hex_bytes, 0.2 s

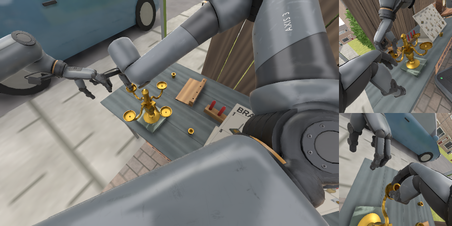R -190 390 384, 3 100 -2, -52 3 85, 17, tips 20 31 123, 25 63 124, 6 66 124, -14 43 56. L -314 394 346, 27 95 -16, -90 20 -38, 67, tips 17 -5 124, 27 -88 125, 6 -88 125, -13 -41 67. Base. Head -23 59. Camera 599, 0 86 51, 100 0 0

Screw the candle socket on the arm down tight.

800800800800800800FFF8008008008008008008008008008008008008008008008008008004C4800800800800800800800800800800800800800800800800800
